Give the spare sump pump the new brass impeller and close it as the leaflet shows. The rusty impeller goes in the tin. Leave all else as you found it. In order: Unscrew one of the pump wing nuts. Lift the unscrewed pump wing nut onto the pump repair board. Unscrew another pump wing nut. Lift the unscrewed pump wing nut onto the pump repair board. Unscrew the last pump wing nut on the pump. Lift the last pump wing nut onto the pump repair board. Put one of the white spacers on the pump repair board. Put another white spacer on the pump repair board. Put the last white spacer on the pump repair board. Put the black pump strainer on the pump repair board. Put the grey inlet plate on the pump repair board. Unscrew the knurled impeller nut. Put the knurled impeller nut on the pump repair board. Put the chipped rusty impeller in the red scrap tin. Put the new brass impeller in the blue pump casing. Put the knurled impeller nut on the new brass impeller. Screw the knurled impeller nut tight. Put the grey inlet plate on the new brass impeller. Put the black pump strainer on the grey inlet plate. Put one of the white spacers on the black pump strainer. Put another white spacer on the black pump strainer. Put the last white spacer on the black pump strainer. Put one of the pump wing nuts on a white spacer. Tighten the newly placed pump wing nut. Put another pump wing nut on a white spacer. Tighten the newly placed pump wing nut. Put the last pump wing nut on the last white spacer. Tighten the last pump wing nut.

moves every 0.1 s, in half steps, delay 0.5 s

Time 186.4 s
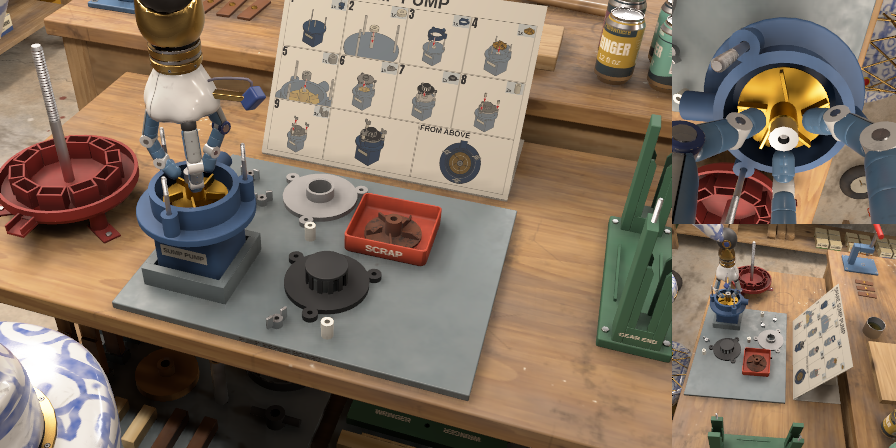C538 R456640453500600500432500426032t500476647i521512646m479512647e440532387

R500500500502572501500t500515493
R500498500500596500500i482492490
R500498500500606500500m517488489
R500498500502608501500
R500498500501608503500i482493490
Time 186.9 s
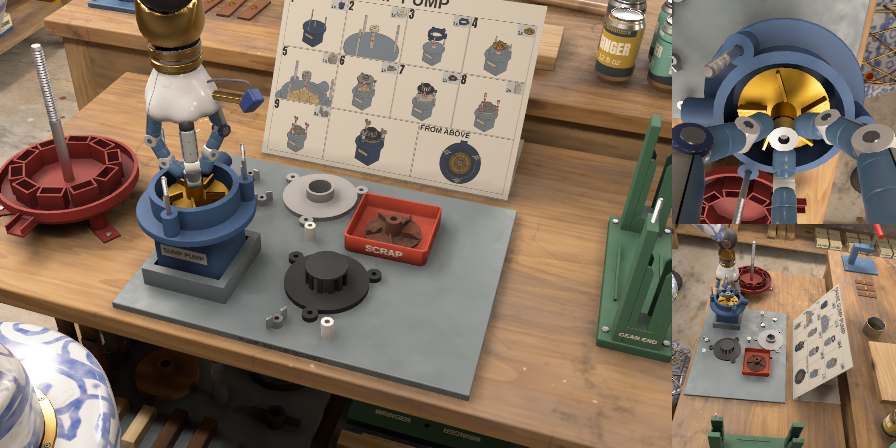C538 R456640453500600500425500434017t500483645i514508645m486508645e439532387

R500498500499608502500
R500498500499608502500
R500498500502608501500
R500498500500610500500
R500498500499610502500
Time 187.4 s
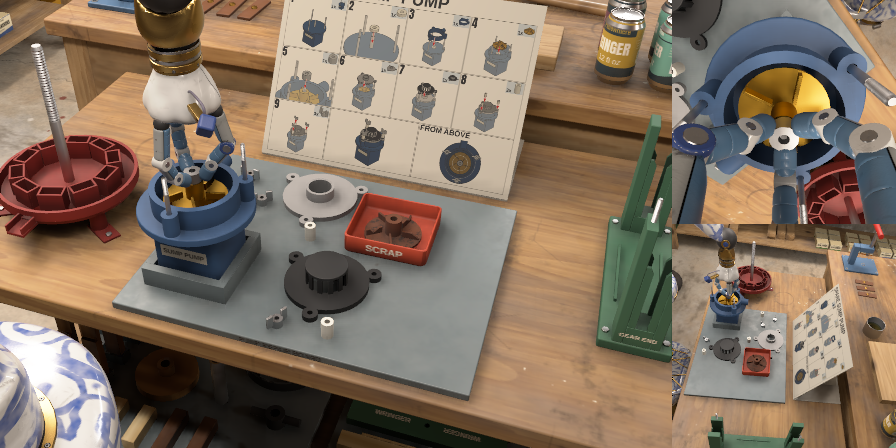C538 R456640453500600501401500516015t500484645i514507645m487508645e436532388

R500498500502608501500
R500498500502608501500i481494490m517487488
R500498500502608501500
R500498500499608502500
R500498500499608502500
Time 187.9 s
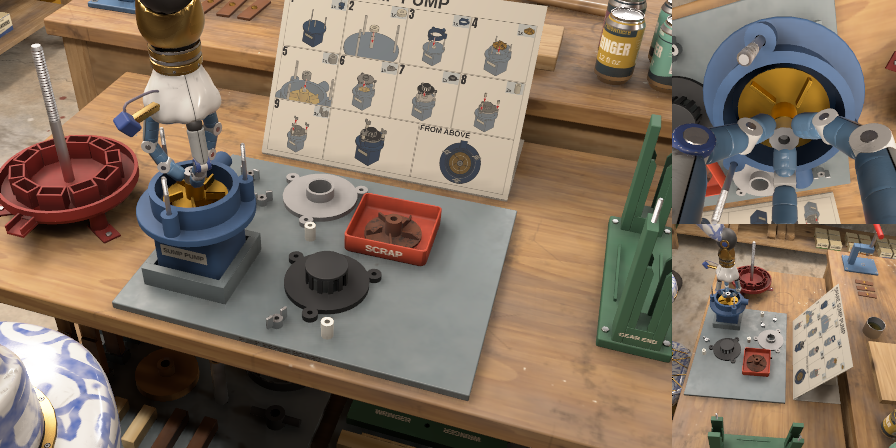C538 R456640453500600500464500593015t500484645i514507645m487508646e432532390

R500498500502606501500
R500498500502590501500
R500498500500574500500
R500498500500568500500
R500498500500566500500
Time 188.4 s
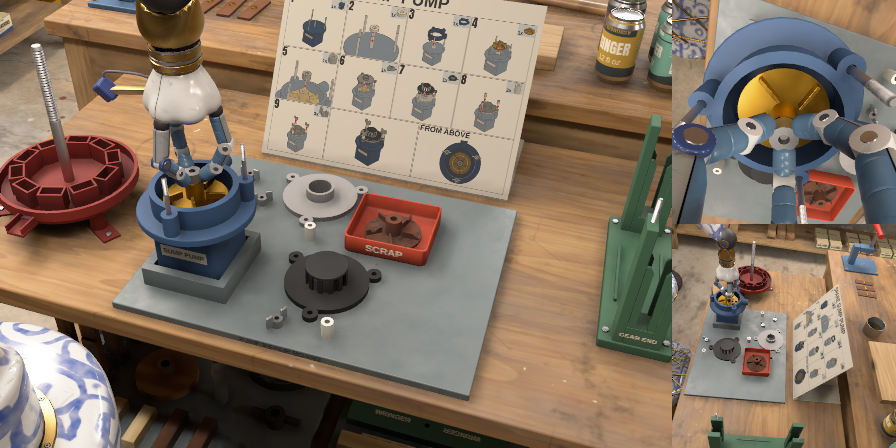C538 R456640453500600500562500578015t500484645i514508645m487508646e428532391

R500498500500564500500
R500498500500562500500i479496490m516484489
R500498500502548501500
R500498500502530501500i478498489m514482488
R500500500500494500500
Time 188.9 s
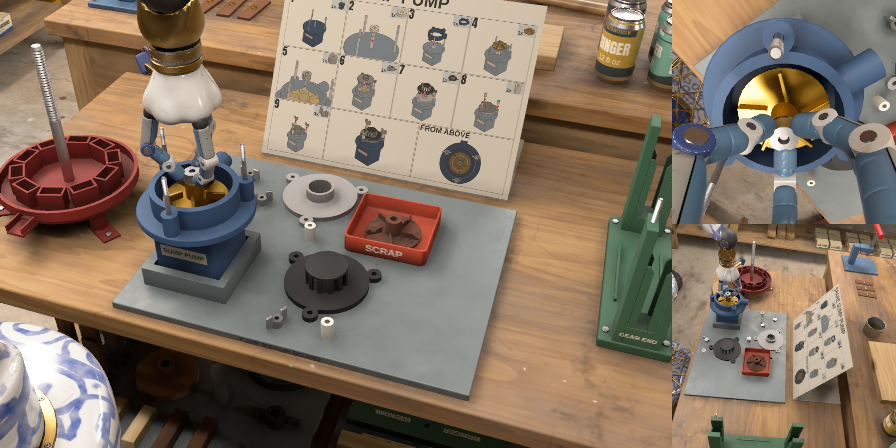C538 R456640453500600500600500508015t500485645i514506645m487509645e425532392

Rm512480488
hold
hold
hold
Rt500510495i486495493m512489492
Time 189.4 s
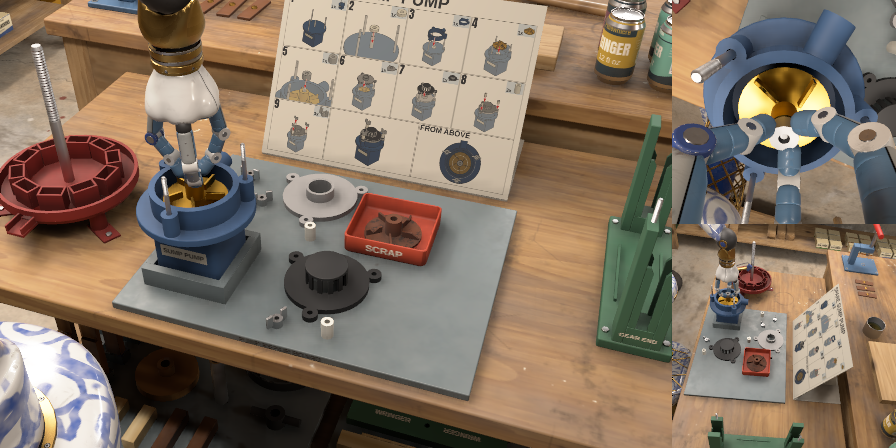C538 R456640453500600500592501460015t500485645i515506645m490511645e424532393

R500500500500500500500t500503499i495499498m503495498
Rt500499500i501500500m499500500
Rt500499500i501501500
Rt500498500i501501500m498500500
R500498500t500498500i501501500m498500500
Rt500494500i505503500m493502500
R500492500t500489500i510506500m486505500
